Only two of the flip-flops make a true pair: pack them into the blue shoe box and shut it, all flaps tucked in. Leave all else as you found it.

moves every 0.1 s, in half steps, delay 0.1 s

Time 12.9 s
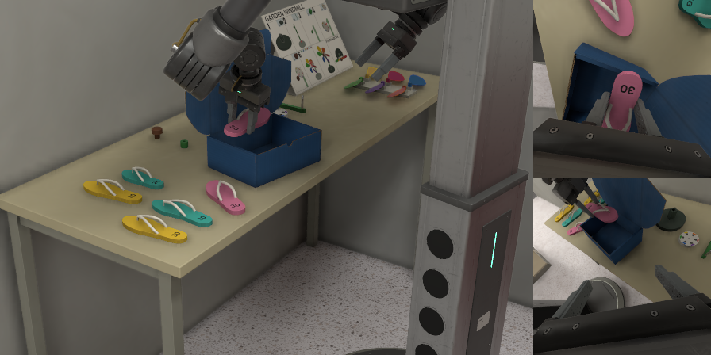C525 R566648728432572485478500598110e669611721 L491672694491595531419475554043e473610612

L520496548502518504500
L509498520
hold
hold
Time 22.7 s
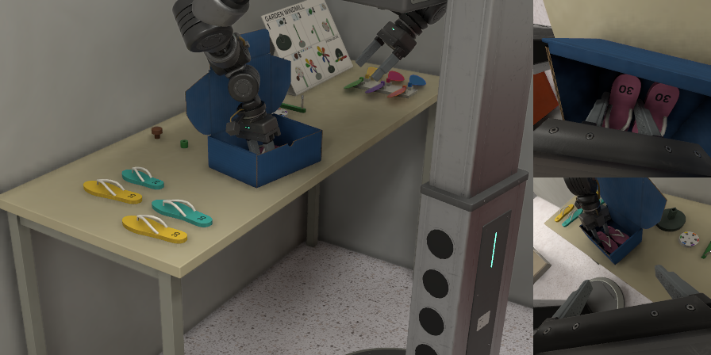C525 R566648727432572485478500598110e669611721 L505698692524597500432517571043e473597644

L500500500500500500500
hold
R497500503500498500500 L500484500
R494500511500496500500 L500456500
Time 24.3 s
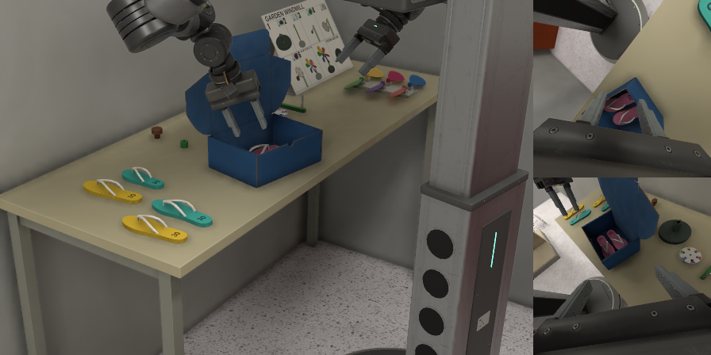C525 R556649739434569470460501592110e658608738 L496664666537592514407536505053e449586601

R466500522497486503500 L429482462484434474500
R464502521497486503500 L414486481481434469500
R462502518497488503500 L405488496480436467500
R459500517497488503500e454488534 L402488502480438467500
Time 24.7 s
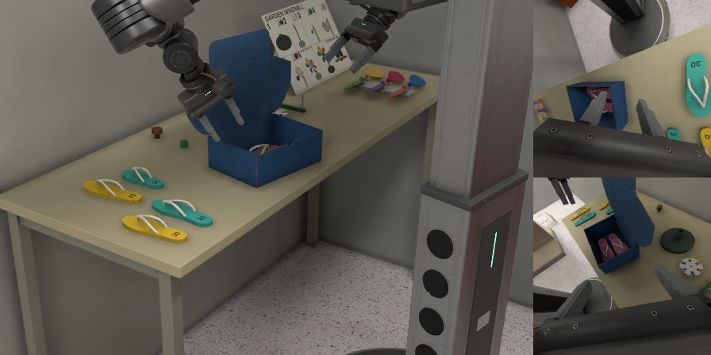C525 R549649743435566463452502588110e650606746 L482660656543587523423549459053e447580583

R461500516497488503500e456482538 L400488502480440467500
R465500519499488503500 L399488505480438467500
R466500516499488503500 L398488503478438466500
R467500513498488505500e455484527 L401490504479438468500
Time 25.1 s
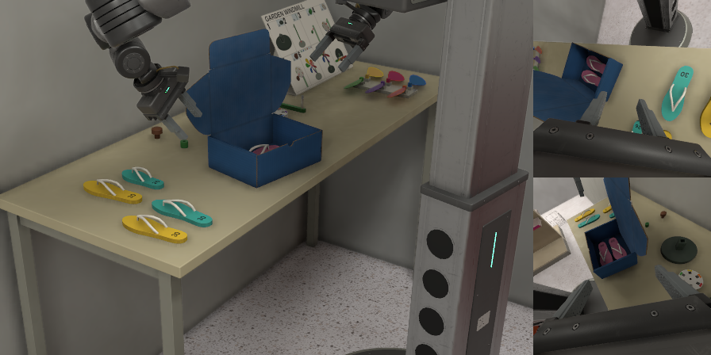C525 R541649747437564456444502583110e640604753 L462658657551580532462555425053e446577582

R468500513497488503500e461474534 L409488509478438466500
R469500514499490503500e461470536 L424488518477440464500
R469500514499490503500e458476528 L458486537478444462500
R471500513497490503500 L497484554475446461500e501508535
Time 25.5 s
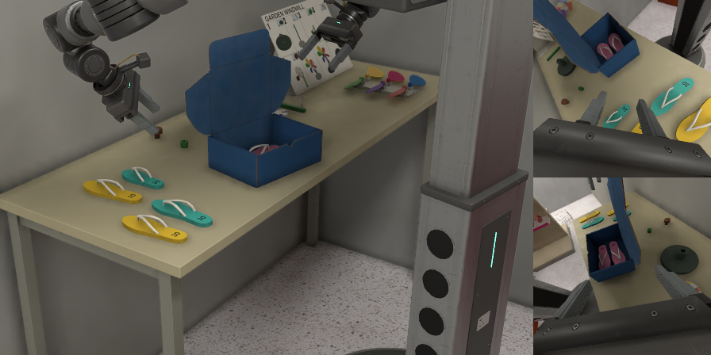C525 R534649750439562450438502578110e632599759 L444655659554572543511545411053e445576589

R475500512497490503500 L528482569474450459500
R479498507499492503500 L543480573477454460500
R481500507501494502500e473486513 L546484567480460463500
R483500506501496502500e478482515 L540486557483466468500
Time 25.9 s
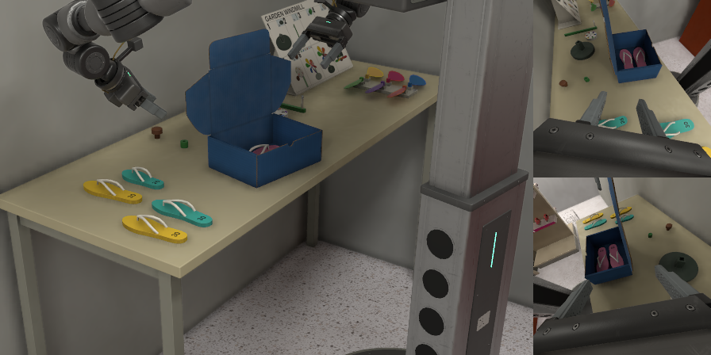C525 R529649752442560445432502574110e623596763 L446652672556565551552521417053e446580596

R484500508499496503500e475484514 L533490547486472474500
R485500507498494501500 L523492536491478480500
R487500506 L515494522494486487500
R493498503500498500500 L507496510
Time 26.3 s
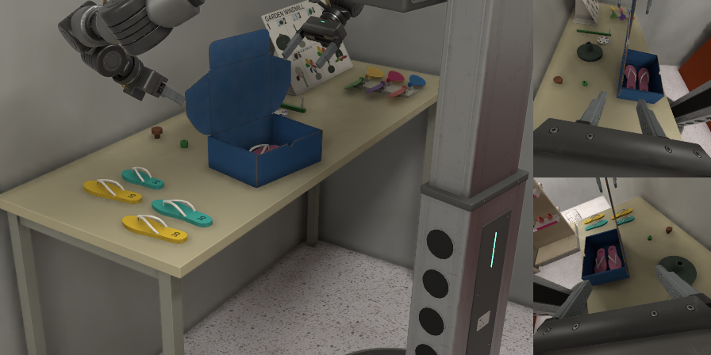C525 R526649754443559443430501571110e618593765 L453650681557560556570501428053e449585597

hold
hold
hold
hold
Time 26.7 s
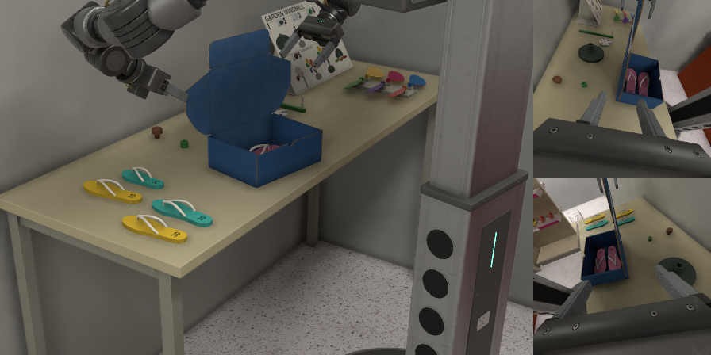C525 R525649754443559442429501571110e616592765 L454649683557559557571498430053e449586597

R491510491500500500460 L509510509500500500463
R482520480500500500460 L517520518
R477526473499500498460 L524526524
R476526476499500498460 L523526525
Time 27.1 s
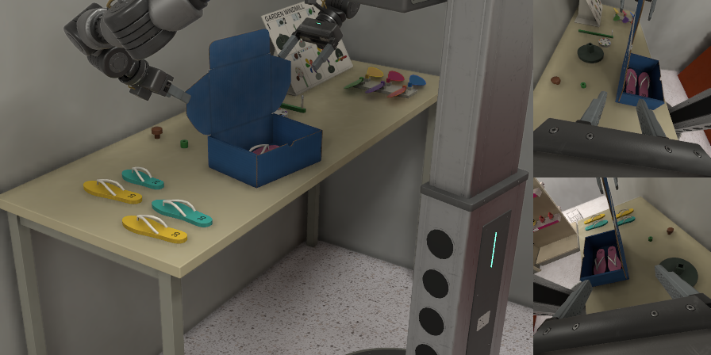C525 R523651752443559442429501571105e614594764 L456651684557559557571498430046e450587599

R474524477500500500460 L523526527
R476524476500500500460 L523524525499500498500
R478524477499500498460 L523522525
R479522479499500498469 L521522521
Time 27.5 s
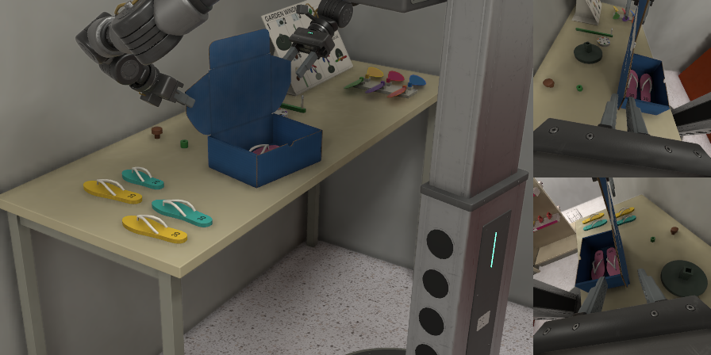C525 R518656747444559442429502570047e609596762 L461656690558559557571498430016e453591603

R485512487 L513514514
L504506505
hold
R502500499
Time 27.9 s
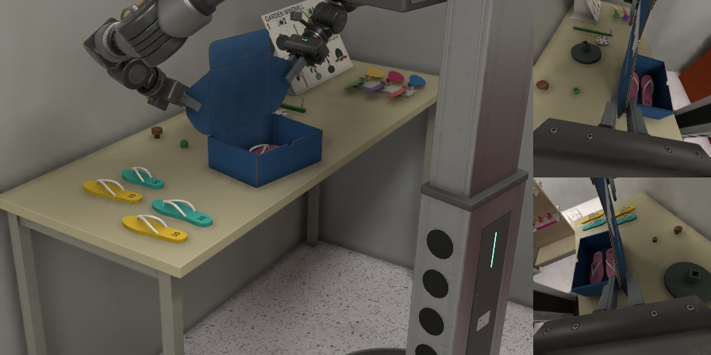C525 R515659744444559442429503570016e606597760 L463659693558559557571497430016e454592606

hold
hold
R500500500500500500497 L500500500500500500497
hold
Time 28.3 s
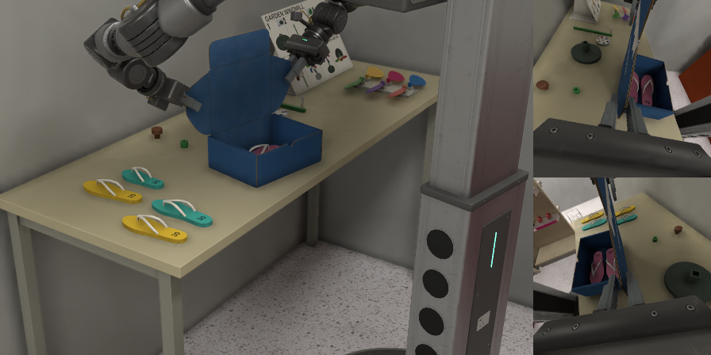C525 R515659744444559442429503570016e606598760 L463659693558559557571497430016e454592606

R500500500500500500497
L502498499500500500497
R500498500500500500497
L500500500500500500497
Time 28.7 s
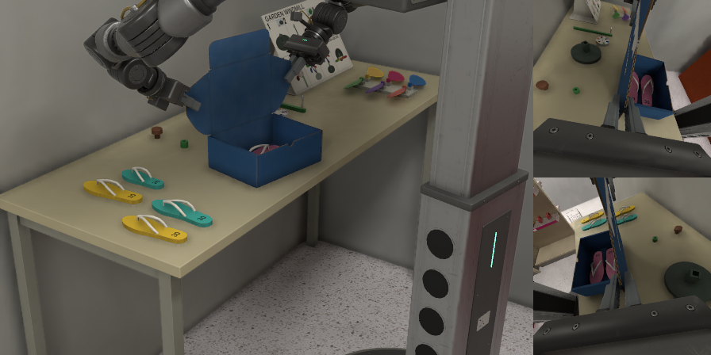C525 R515659744444559442429503570005e606597760 L464659693558559557571497430011e454592606

R500500500500500500497
L500500500500500500497
hold
hold
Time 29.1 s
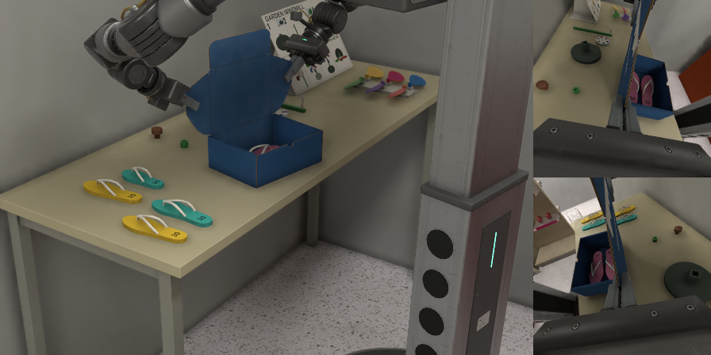C525 R515659745444559442429503570002e606597760 L463659692558559557571497430002e454592606

R502500499
R503500497500508500507 L504500498500492500500
R506500493500518500500 L507500497500480500507
R508500488501530502500 L514498491500468500500
R510500484499540503500 L517498490500460500500
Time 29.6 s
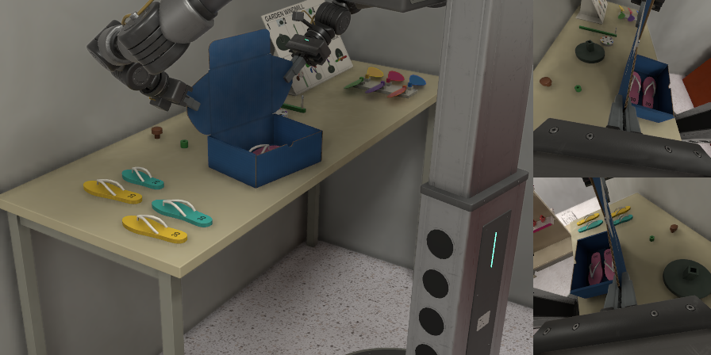C525 R516659744440560447435503576002e610600759 L464659692553559561577497436002e456594602

R510500480499548503507 L520498491500454500500
R508500479499550503500 L522498494502450499500
R505500478499552503500 L522498496502448499500
R502500477499552503500 L523498498502448499500
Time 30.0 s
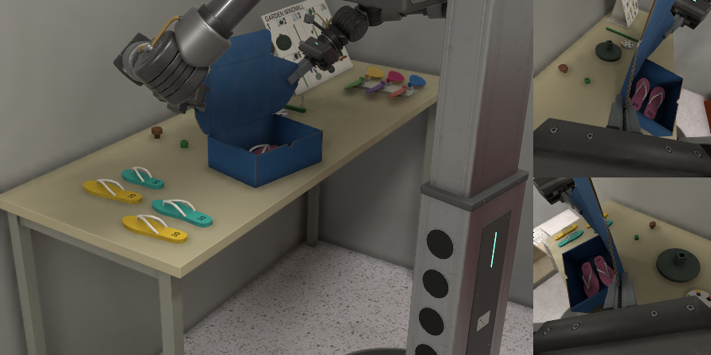C525 R518659741426559469463501593003e627609749 L467659690530560574593498464002e464603583

R500498476499552503500 L524498500502448499500
R498498477499552503500 L525500502504448498500
R495498476499552503500 L526498503504450498500
R494498474499552503500 L525498506504450498500
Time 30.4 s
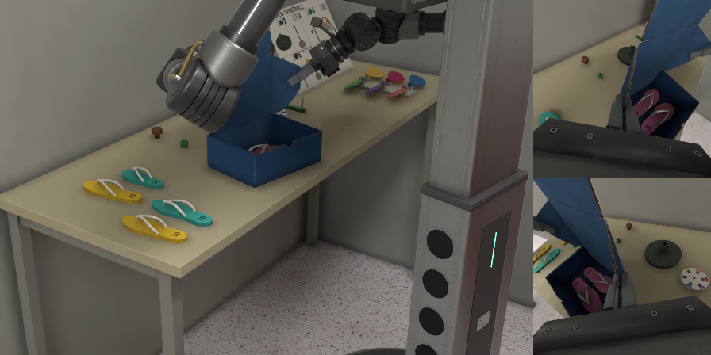C525 R519659737419559499499501600003e638618733 L471659689500560580600499501002e479611572

R493498475499550503500 L524498509504450498500
R491498476499550503500 L525500511504450498500
R489500476501548502500 L525500511503452501507
R491500476502546504500 L524502509503454501500e624544544
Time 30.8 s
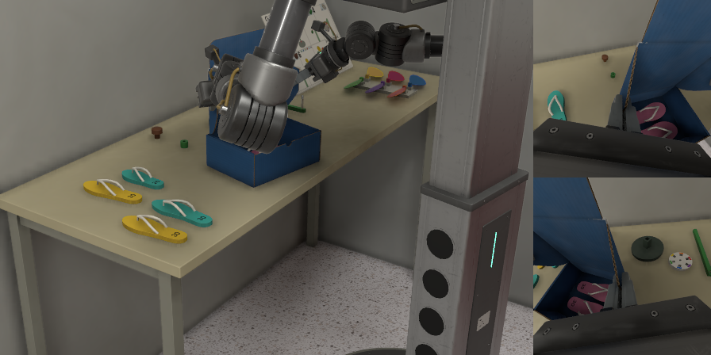C525 R518659733424559528535500594003e638627709 L475659690471559575593500536002e500621571

R493504475502544504500 L526504508504456500500
R494506474502542504500 L526506508505458502500
R494508474503540507500 L527508505506462504500
R499510474504536509500 L528510503510466507500
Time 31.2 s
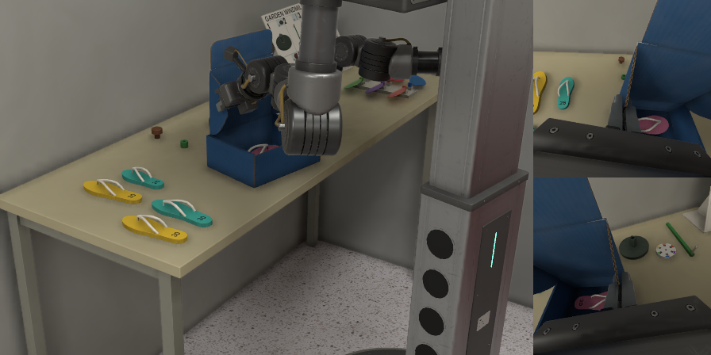C525 R517660729436557552563500578003e626630684 L479660691448557563577500563003e525629582

R505516473509528514500 L529516495516474510500
R512524473513518518500 L529524491520482515500
R516534473516508521500 L528532485524492518500
R519540474517502523500 L527538483525498521500
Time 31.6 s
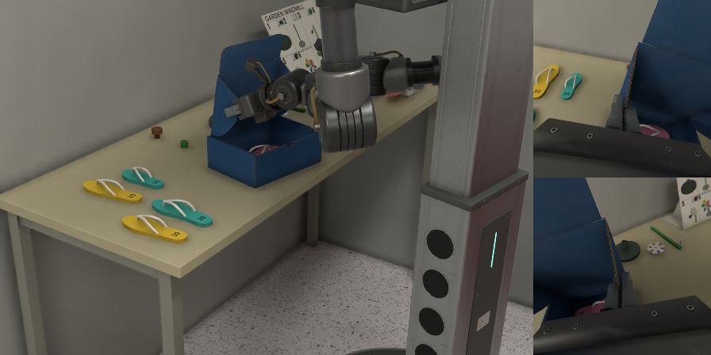C525 R519663724442545568576502564003e620628671 L484663689432544559564498577003e541629588

R516544477519498522500 L524542485524502522500
R515546480519496522500 L521544488524504522500
R510542484515496517507 L518540492520504519500
R506534489510496513500 L514532496514502516500
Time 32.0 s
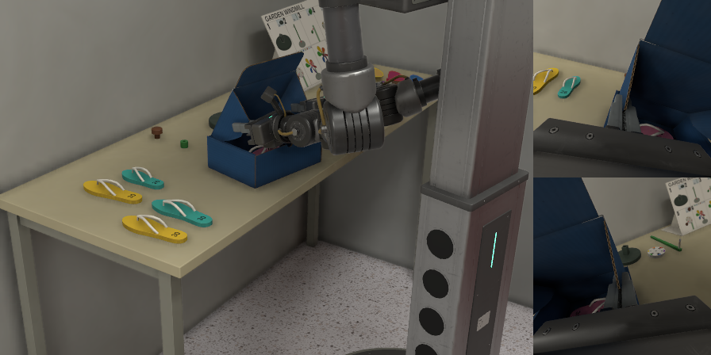C525 R523670720436524573576504565003e624628669 L488670685426521564565494576003e544628585

R501520493506496508500 L509520500506502508500
hold
hold
R498502496497498499500
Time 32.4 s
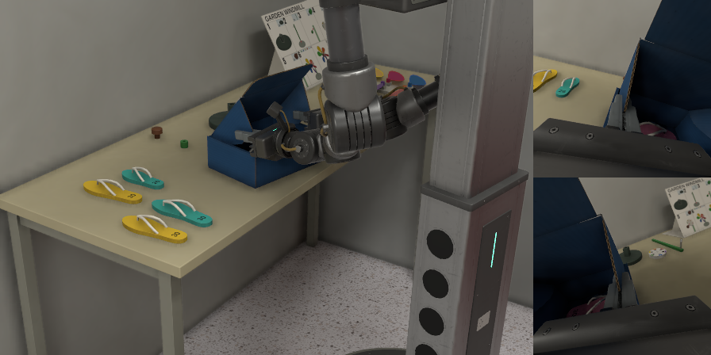C525 R523673719434518573575505566003e622628669 L489673685426513566565494575002e545628587

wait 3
R498502496499498498540 L503502503500502500506
R498502496499498498540
R498502496497498499540
R499500498498500501540
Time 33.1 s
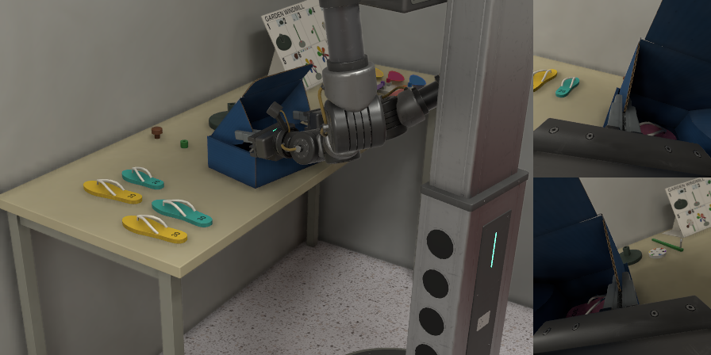C525 R523674719434518573575505566011e622628669 L489673685426513566566494575002e545628587

R500500500500500500539
hold
hold
hold
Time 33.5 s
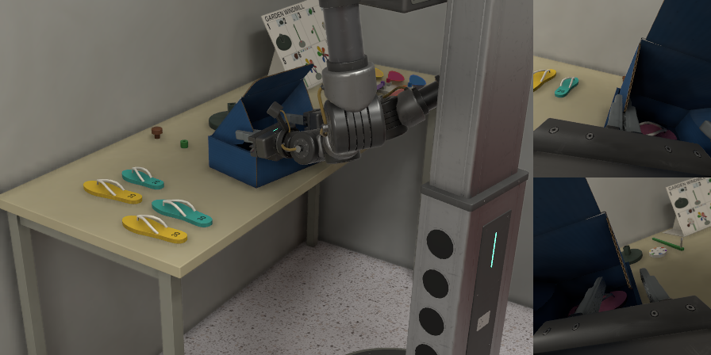C525 R523674719434519573575505566064e622628669 L489673685426513566566494575002e545628587

hold
hold
R507500492500494500500
R521498479500486500500
R539498464500476500500
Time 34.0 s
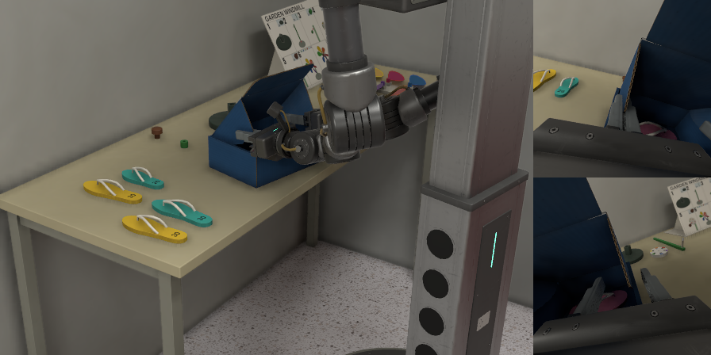C525 R524674718432519571573505568064e624628669 L489673685426513566566494575002e545628587

R552498451500468500500
R552496456501458502500e607492569
R541494479503450501500
R528494507505442502500
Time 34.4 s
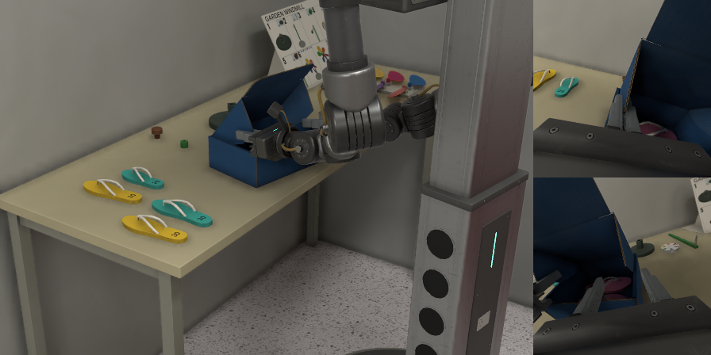C525 R533673709417518553555505584064e642627676 L489673685426513566566494575002e545628587

R520494524506436504500
R521492530506432504500
R521492532505428502500
R513482532505428497500
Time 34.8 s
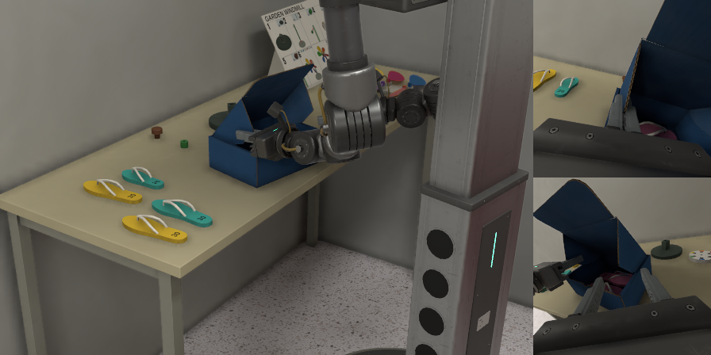C525 R538671713402516513514502599064e656622706 L489673685426513566566494575002e545628587

R498466538508430488500
R484448543509432481500
R479442545510432478500
R475430540512436473500
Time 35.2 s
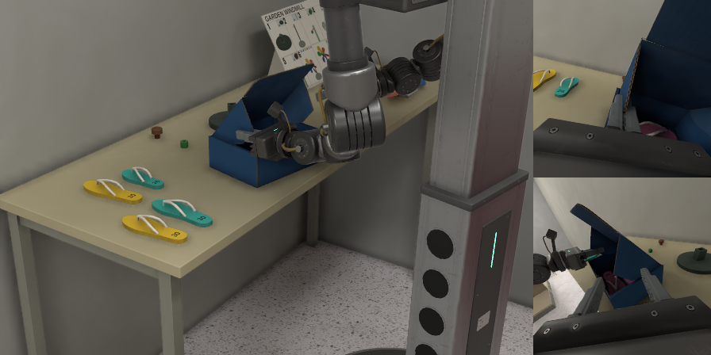C525 R538664720409525468467499594064e654610739 L489673685426513566566494575002e545628587

R474414534518442467500
R473398517524454462500e419406606
R473384499530468460500e416408590
R464388475535480457500
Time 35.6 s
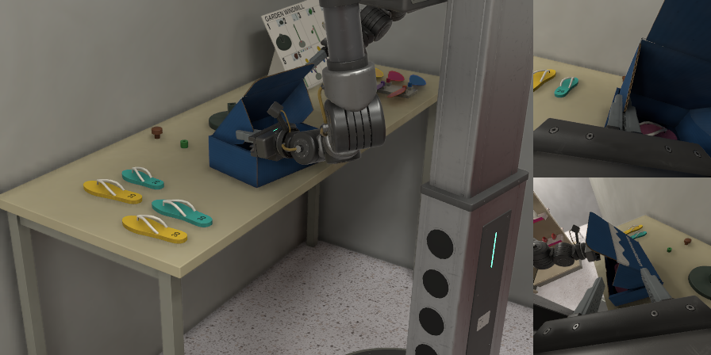C525 R533646725434549443435500576064e641593763 L489673685426513566566494575002e545628587

R449406453538488458500
R428432434538492463500
R413466421535496466500
R405488414532498470500
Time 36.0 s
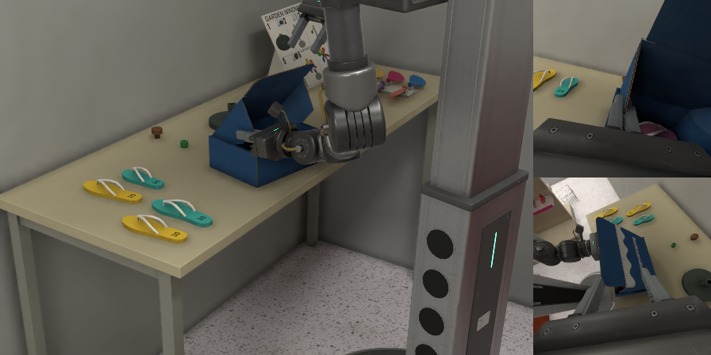C525 R523630715455577455430501571064e614580773 L489673685426513566566494575002e545628587

R405498410529500471500e279436437
R415504416526500475500e304420426
R430510431523500478500e342422421
R450522450517500485500e398460433
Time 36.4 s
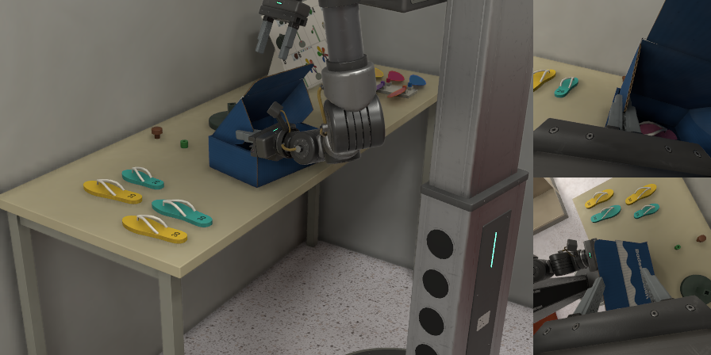C525 R505631698472591471429501571064e571569763 L489673685426513566566494575002e545628587

R476534476e454498458
R496544491e492522482
R508544494500500500500e505528491
R513540490
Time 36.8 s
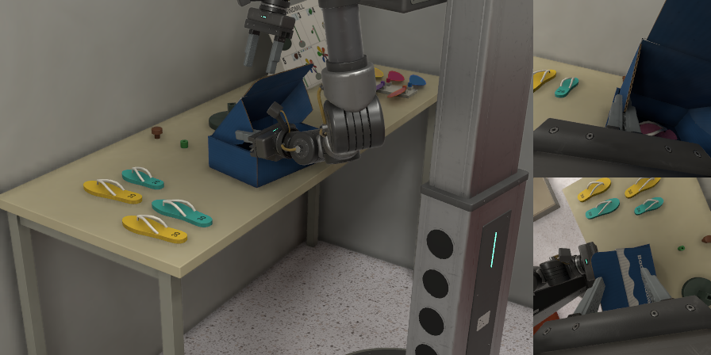C525 R500638692477594476430500571064e558565753 L489673685426513566566494575002e545628587

R516538486 L501500502499500498500
R513544485
R510546489
R505548496500500500500
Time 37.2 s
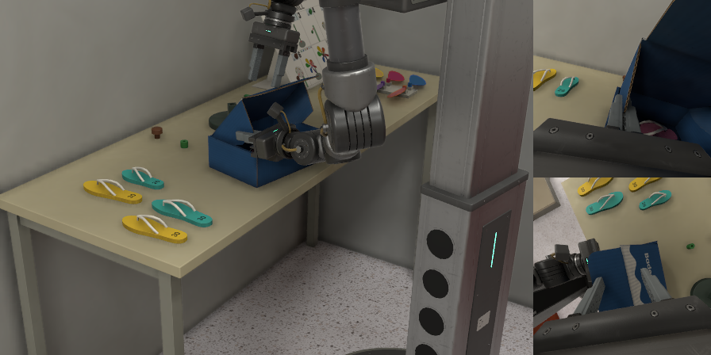C525 R503645690477594476429501571064e559571752 L489674685426514566566494575002e545628587

R501548502497500499500
R496548506497500497500e513536490
R490546511 L500498500
R485542516498500496500
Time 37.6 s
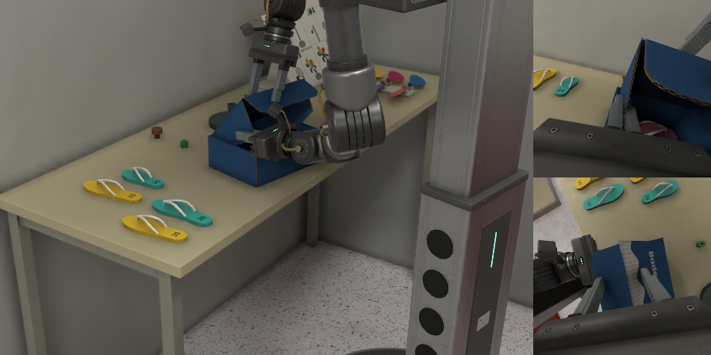C525 R503654690479594474430504571064e561577750 L489674685426514566566494575002e545628587

R481538522497500497500
R482528519
R489518514
hold
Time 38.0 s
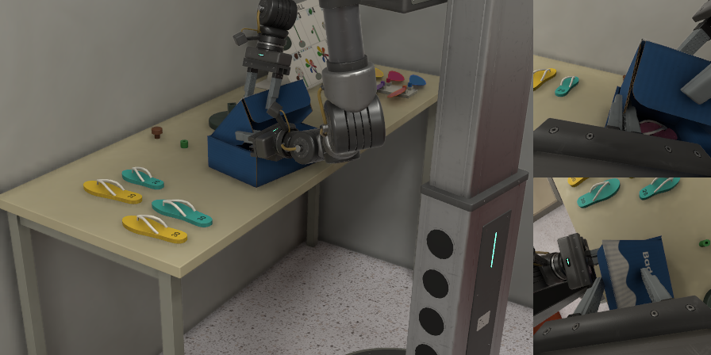C525 R499659693481594472429507571065e561579748 L489674685426515566566495575002e545628587

R499506503
hold
R501504502500500500494 L502498499503500501528
hold
hold
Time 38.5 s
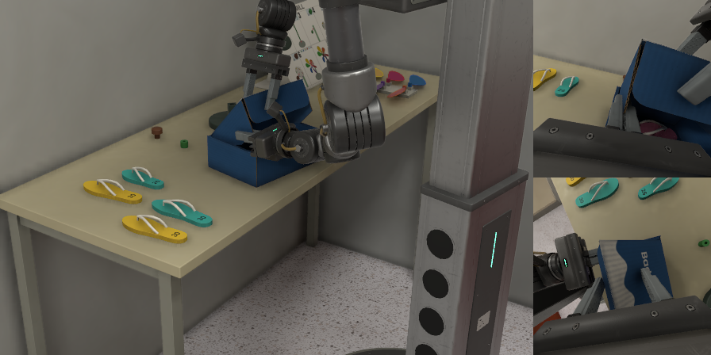C525 R499660693481594472429507571065e561580748 L489674685426514566566494575002e545628587

hold
hold
hold
L501500497500502500500
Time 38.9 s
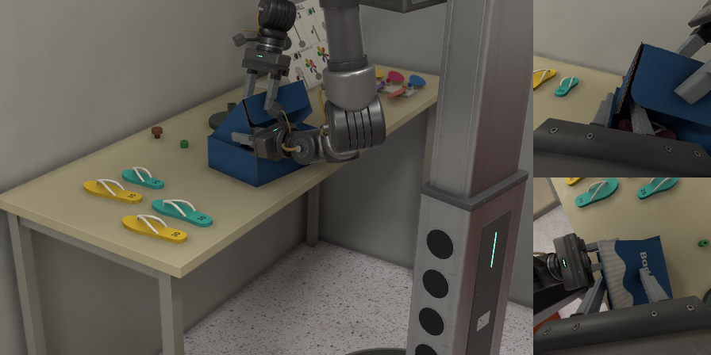C525 R499660694480594472430506571060e561580748 L489673685426514566566494575030e545628587

L514498487500510500500
L529498473500518500500
L545498455500528500500
L551496448500536500500
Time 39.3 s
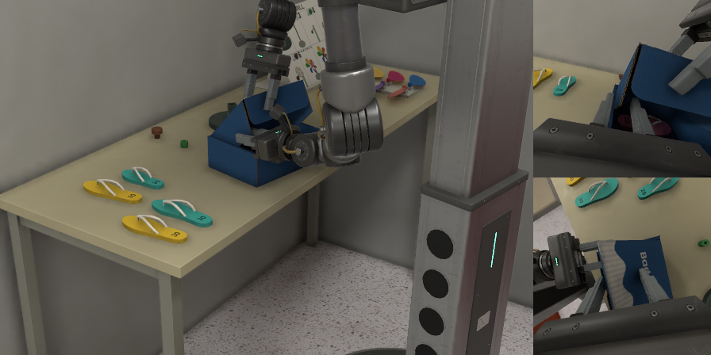C525 R499660694480594472430506571060e561580748 L493673682432514572572494569030e543628582

R500502500 L534496454498546501500
L505494469499552503500e382472416
L483492477501560506500
R500504500 L473492480501566506500
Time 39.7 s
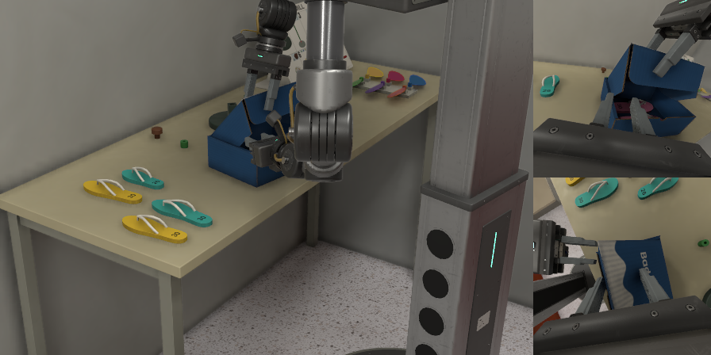C525 R499660694480594472430506571060e561580748 L498672673458514590590495543030e529623563

R500508500500498500500 L468492479498570505500
R500512500501496502500 L464488484494570505500
R500512500 L443476511480560505500
R502512499501500502500 L422464541465548505500
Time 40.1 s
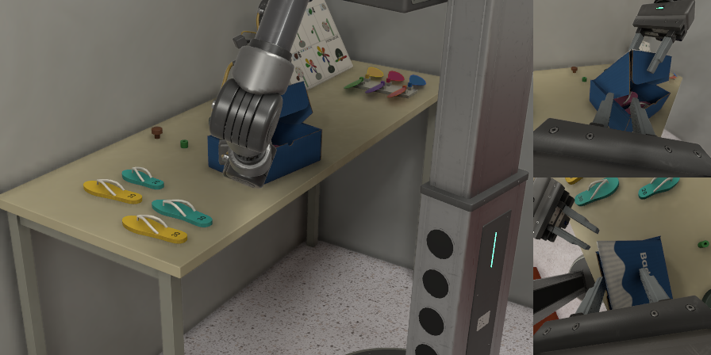C525 R499661693480594473428505570060e561580747 L492670669502516599600499498030e497613555

R504512498 L410462566455540508500
R505512497 L407472576450534510500
R504512498500500500500 L407488585449526515500
R505514497 L407506590450522516500
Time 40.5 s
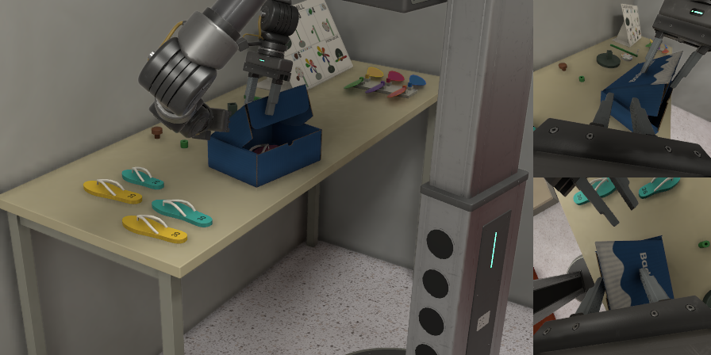C525 R500662693479594474428503570060e562581747 L475664682525545586596500472030e469601566

R505514497501500502500 L416524594452520516500
R505514497501500502500 L427534595457522516500
R504514498502500504500 L468548588468528513500
R504514498503500503500 L505562577480534509500
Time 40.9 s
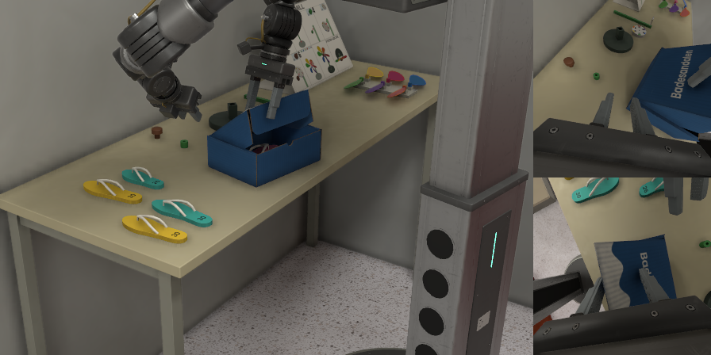C525 R500664692477594475429501570060e563583747 L459669700530571564591500458030e456595597

R505514497504500505500 L538572564489536505500
R505512496504500505500 L549570554495534503500
R505512496505500506500 L553562537498530501500
R505512496504500505500 L544548524499524503500
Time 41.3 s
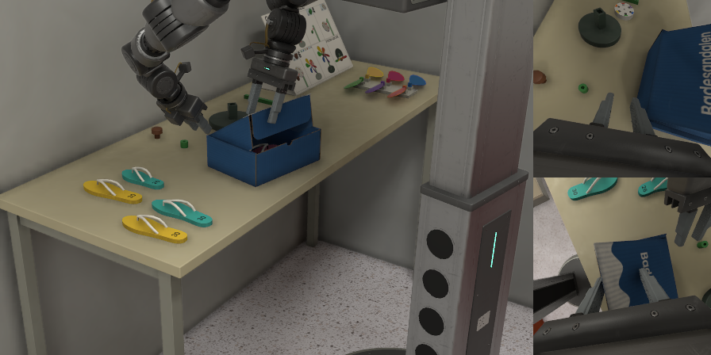C525 R501666692473594479429495570060e564584747 L467683713542576550577499437030e462593631

R505514496504500505500 L534530502499514503500
R505514496504500505500 L525512488
R505514496505500506500 L512504483
R505514496507500506500
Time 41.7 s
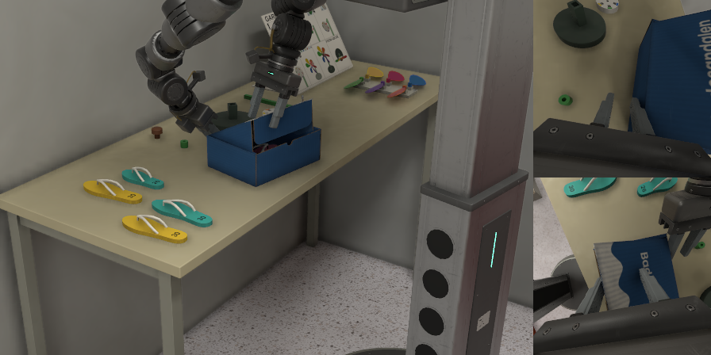C525 R502668691469594483429489569060e565586746 L473687714545576546572500430029e469594642

R504518498508500507500
R504518500506500508500
R503520501507500510500
R503520501509500509500
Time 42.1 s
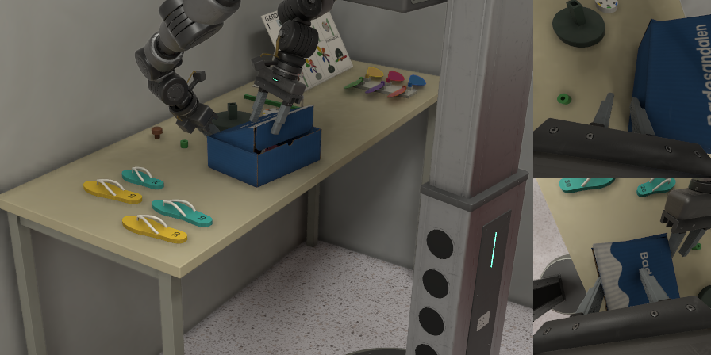C525 R503671690464592488429482568060e567589745 L473687713545576546571500430030e468594640

R502520499508500507500
R502516499507500506500
R501514502504500505500
R501510502503502503500
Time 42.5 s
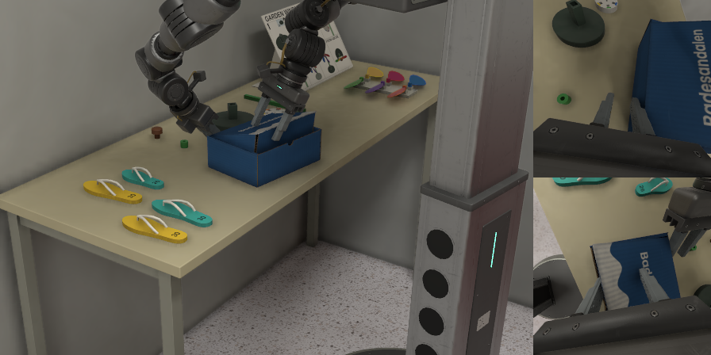C525 R503674689458591493431473567060e569592745 L474687713545576546571500430030e468594640

R501508502501502502500
R499504503500500500500
hold
R499502503
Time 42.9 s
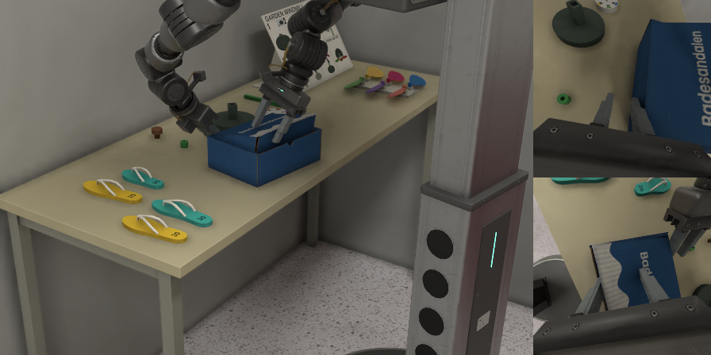C525 R504675689457590495431471567060e569593744 L474687713545576546572500430030e468594640

hold
R502504499497500497522
R508506494492500493500
R513508490488500488500 L499496498
R512510488485498487500 L494482496
R507508492485498487500 L487470495
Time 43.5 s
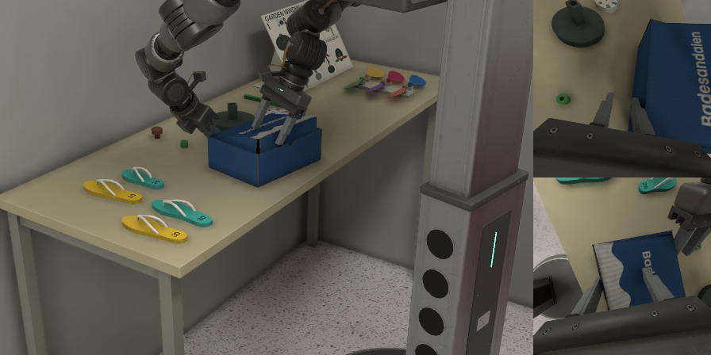C525 R505676688461591491430477568076e569593744 L474687713545576546571499430030e468594639

R506510493486500484500 L484462494
R505512496486500484500 L482460495
R503512497486500484500 L484462494
R504512498486500484500e489494494 L485464496
